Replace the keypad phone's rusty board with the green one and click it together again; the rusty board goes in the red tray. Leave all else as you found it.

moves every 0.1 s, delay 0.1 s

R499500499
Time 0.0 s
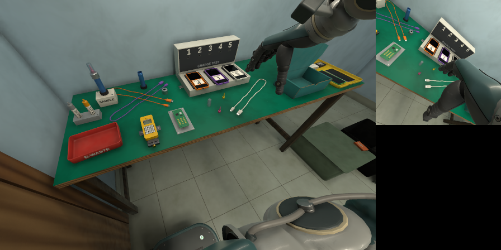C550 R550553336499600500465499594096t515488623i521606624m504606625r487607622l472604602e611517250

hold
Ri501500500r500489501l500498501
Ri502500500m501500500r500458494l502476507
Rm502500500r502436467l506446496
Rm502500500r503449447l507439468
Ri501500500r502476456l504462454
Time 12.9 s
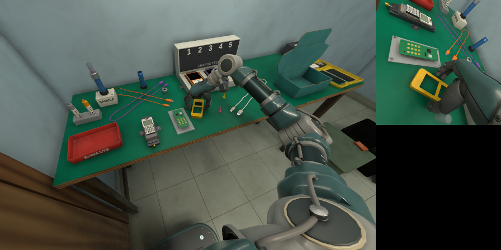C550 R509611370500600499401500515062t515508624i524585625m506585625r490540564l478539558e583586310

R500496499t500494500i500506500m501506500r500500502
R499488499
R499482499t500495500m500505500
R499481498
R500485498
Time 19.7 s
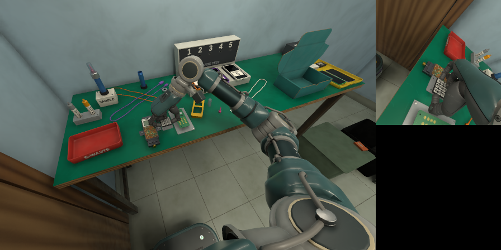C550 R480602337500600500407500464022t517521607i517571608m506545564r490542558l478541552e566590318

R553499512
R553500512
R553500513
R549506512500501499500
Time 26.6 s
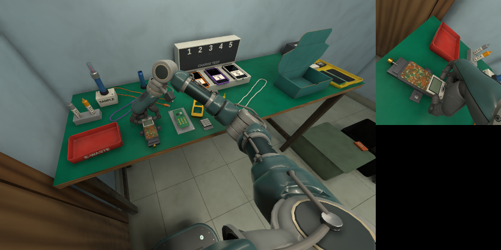C550 R456609345500600500407500463023t517520607i517572608m506543571r490540563l479539557e545591323

Rm500500497
Rm500500497r500500497l500501498
hold
R499497499m500500497r500501498l500501498
R499494499
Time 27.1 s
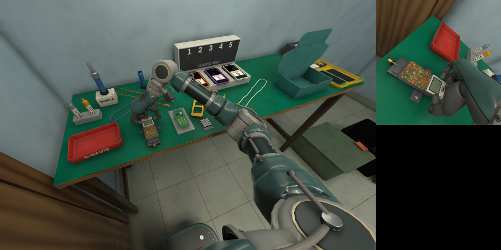C550 R456609345500600500407500463023t517520607i517572608m506543567r490540559l479540554e545591323

R500490498
R499488500m500501499r500501499l500501499
R496486509
R491487520500501500500
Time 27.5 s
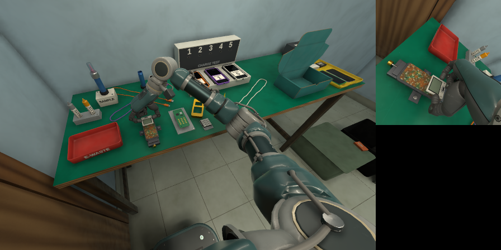C550 R456605346500600500407500463023t517520607i517572608m506544564r490541558l478541552e544589324

R486491534r500501499
R483498543
R484508541
R487517533
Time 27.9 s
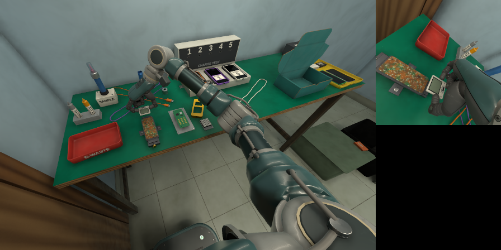C550 R452603358500600499407500464023t517520607i517572608m506544564r490542557l478541552e536584326

R492520520
R496518509
R499510501
R500504499
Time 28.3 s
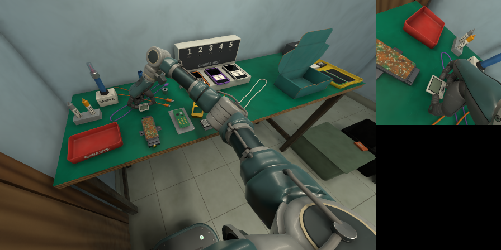C550 R448610367501600499407500464023t517520607i517572608m506544564r490542557l478541552e528582326

hold
hold
R499504499498500500500
R499508499495500500500
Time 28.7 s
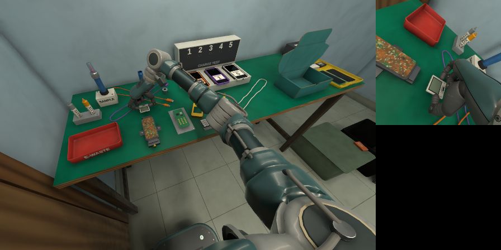C550 R448611367501600500407500464023t517520607i517572608m506544564r490542557l478541552e528582326

R500511499
R500509499498500500500t500502499i501496499
R500505499t500501500i500499500
Rt500499500i500501500
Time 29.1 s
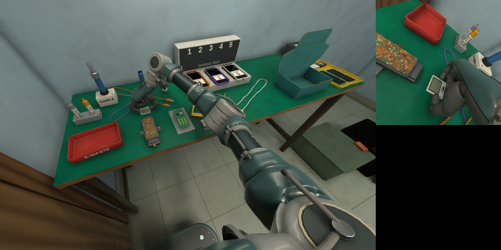C550 R448615367500600495407498464023t517520607i517572608m506544564r490542557l478541552e527583326

Rt500498500i500502500
Rt499497500i500503500
Rt499497500i499503500
Rt497495501i499504500
R500500499t499495501
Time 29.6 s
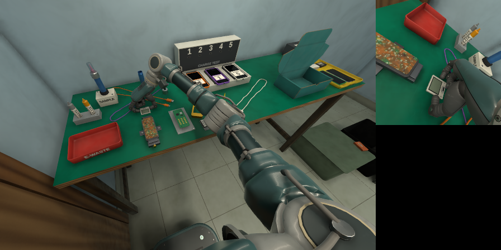C550 R448615367500600495407499464027t516518606i516575608m506544564r490542557l478541552e527583326

hold
Rt501496501
hold
hold
R501493498m500499504r500499504l500499502e500494503
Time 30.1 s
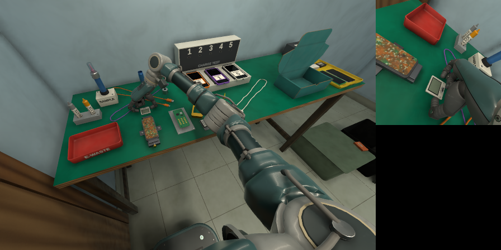C550 R448615367500600495407499464032t515515608i516578608m506544564r490542557l478541552e527583326

R502483496m500499507l501498505e503491504
R505470486t501501500m500499507
R509467472501500500500t500502499m500500506r500500502l500499503
R515475457502499500500t500503499r500500502l500500502
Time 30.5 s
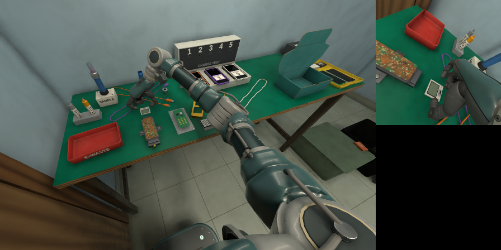C550 R450605362501600496407499464032t516514608i516578608m506543572r490541561l479539556e532582327

R519489448503499500500
R520500445503500500500r500500502l500500502
R518504449502500500500r500500502
R513509463l500500502
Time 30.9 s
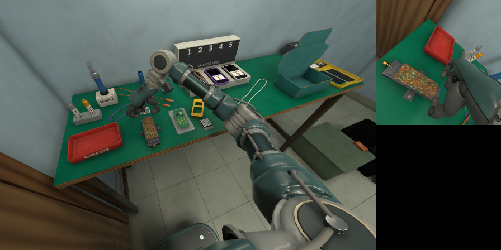C550 R457603345500600500407500464030t516516607i516578608m506543574r490541563l478539558e543587325

R507511478r500500502
R502509490500500500500
Rr500499501
hold
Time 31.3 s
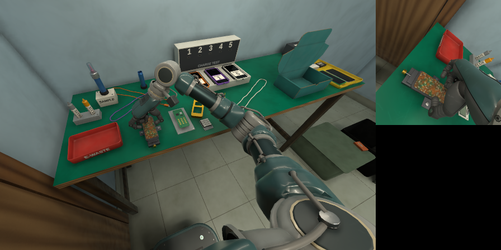C550 R460606337500600501407500463030t516516607i516578608m506543574r490541566l478539560e550592321

hold
R499504499
R500508499
R500510499499500500500
R500508499
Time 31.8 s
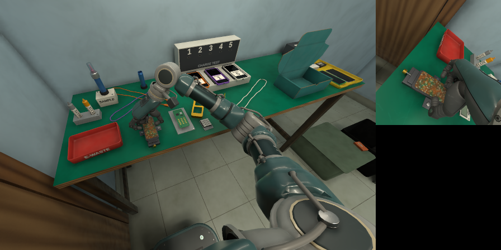C550 R460609337500600500407500463030t516516607i516578608m506543574r490540566l478539560e551593321

R499504499
hold
hold
Rt501505500i501496500
hold
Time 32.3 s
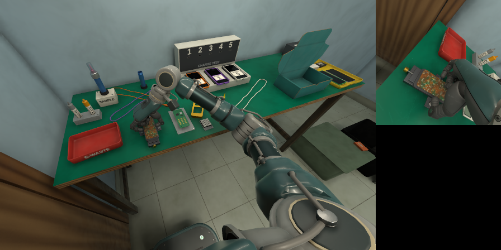C550 R460610337500600500407500463030t516516607i516578608m506543574r490540566l478539560e551594320

Rt500502500i501495500
Rt499497500i500495500
Ri500495500
Ri501495500
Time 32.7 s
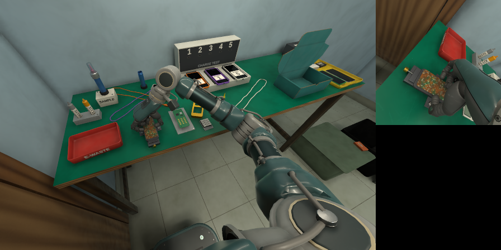C550 R460610337500600500407500463025t516518607i517573608m506543574r490540566l478539560e551594320

Rt500503499i500498499
Rt501506499i501497498m500500498r500500498l501500498
Rm500500497r500500497l501500497
Rt501505499i501496498
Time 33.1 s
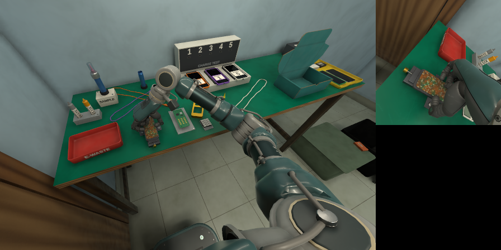C550 R460610337500600500407500463024t516518607i517571608m506543573r490540565l479539559e551594321

Rt500504499m500500497r500501498l500501498
Ri500495499
Rr499501498
hold
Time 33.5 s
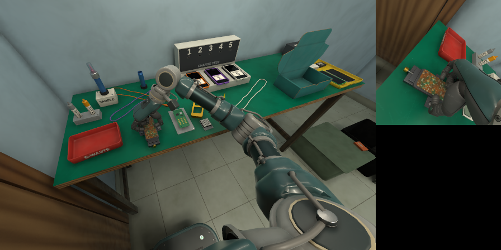C550 R460610337500600500407500463023t516520607i517572608m507543569r491541562l479540556e551594321

hold
R499497499
R499494499
R499491499
R500489499i501494498m500500499l500500499
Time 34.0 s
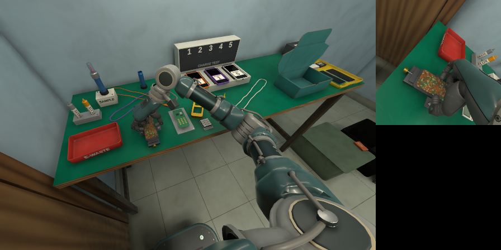C550 R459609337500600500407500463023t516520607i517572608m507543569r490541561l479540556e550593321

R500487499
R499485499e501491504
R496480498
R491475496501502500500
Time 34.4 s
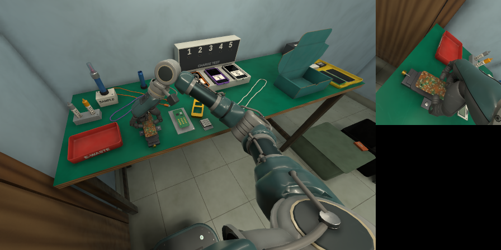C550 R459604337500600500407500463023t516520607i517572608m507543568r490541561l478540555e550591322

R477476492500510500500
R464481488500519500500
R453489485500524500500
R450496483500525500500
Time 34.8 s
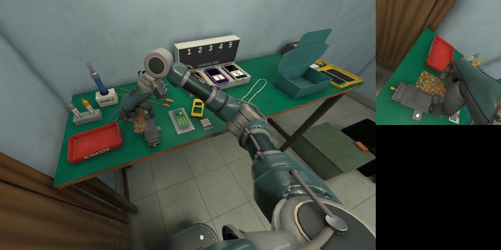C550 R451596335500600500403500476023t516520607i517572608m507543568r490541561l478540555e543587325

R448499483500525500500
R448500484500525500500
R448501484500525501500
R450503484500525501500
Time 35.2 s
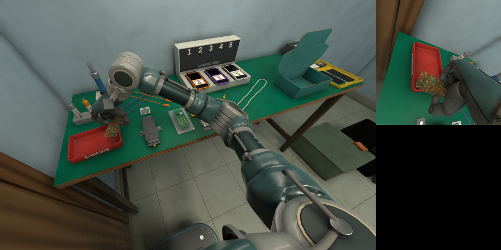C550 R429595328501600500401501514023t516520607i517572608m507543568r490541561l478540555e524585325

R457510486500521500500
R467517489500517500500
R480521493500510500500
R491518496
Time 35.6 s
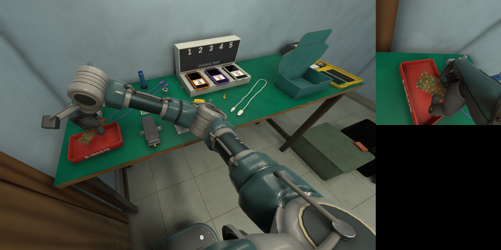C550 R413599323500600499409500541023t516520607i517572608m507543568r490541561l478540555e511586322

R498511498
hold
R500500499
hold
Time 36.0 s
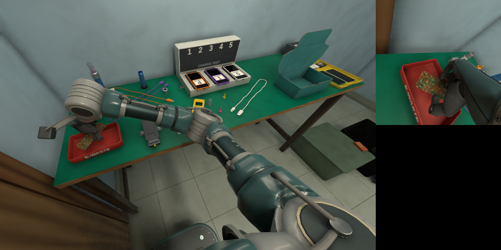C550 R412603323500600500409500542023t516520607i517572608m507543568r490541561l478540555e511588321

hold
R501506498t499503498i501495498
R502513497500501500500
R502521498
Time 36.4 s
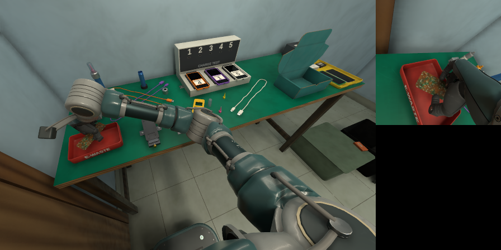C550 R412604323500600500409500542023t516520607i517572608m507543568r490541561l478540555e512588321

R500522499
R500519499
R500513499t499502499i501496499
R500507499t500501500i500499500
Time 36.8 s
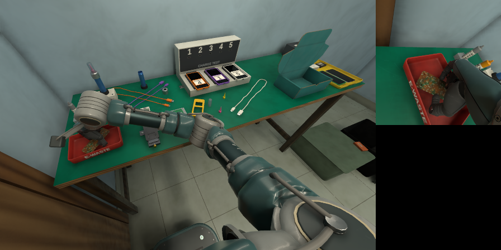C550 R412613323500600500410500543022t516520607i517572608m507543568r490541561l478540555e514593319

Rt500499500i500501500
Rt500498500
Rt499497500i500502500
Rt499496500i499505500m500500501r500500501l500500501
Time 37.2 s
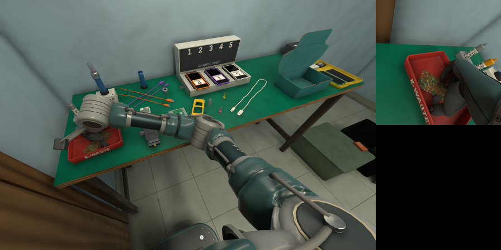C550 R412614323500600500410500543024t516519607i517573608m507543568r490541561l478540555e514593319

Rt500498500m500500503r500500502l500500502
hold
hold
Rm500500502r500500502
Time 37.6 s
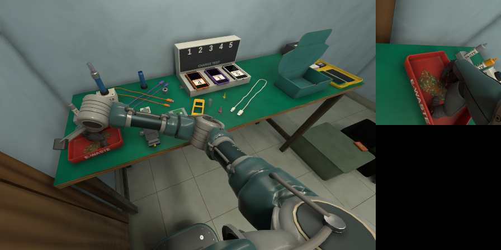C550 R412614323500600500410500543029t516516607i516578608m507543572r490541564l478540557e514593319

Rm500500502l501499502
Rm500500502r500500502
Rm500500502
Rr500499501
R500495499t500499500i500501499l500500501
R500487499
R500479499
